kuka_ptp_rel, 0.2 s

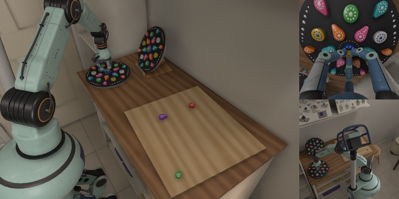R joints -47 44 82 -8 48 -39, 378 435 43, 0 1 -100, -2 100 1, 11, tips 0 -13 145, 11 6 145, -13 7 145. Torso joints 258. Base. Camera 66 -633 721, 37 66 -66, 85 -52 -5

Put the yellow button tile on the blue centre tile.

PTP_REL {A1 0.04, A2 0.32, A3 -0.18, A4 -0.01, A5 -0.14, A6 -0.02}
GRIP(9.9)
